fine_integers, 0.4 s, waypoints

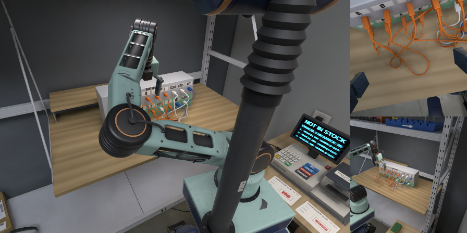R 422 240 201, 26 6 -96, 21 -98 -1, 138. Camera -280 349 583, 78 -29 -56, -33 -94 4
42174,23970,20132,-30606,-3224,-4205,13793

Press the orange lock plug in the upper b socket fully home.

41649,25900,20510,-30115,-3963,-6033,9200
